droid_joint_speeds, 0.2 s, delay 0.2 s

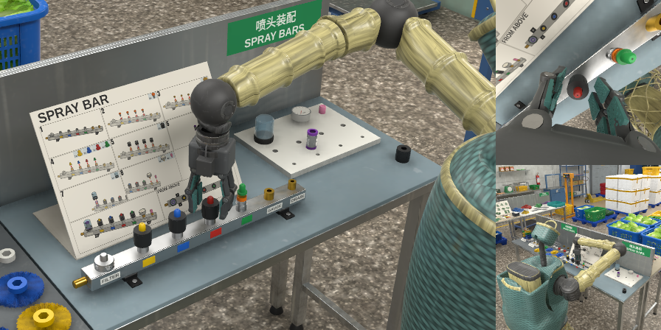R joints 106 18 82 107 -76 -83 151, 618 127 90, 1 0 -100, -90 -44 0, 52. Torso joints 506. Base. Camera -344 1092 1050, 56 -63 -54, -72 -69 4

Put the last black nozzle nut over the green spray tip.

[0.11, 0.05, 0.11, -0.02, 0.15, -0.12, -0.09, 0.54, -0.002, 0.000, 0.000, 0.00]
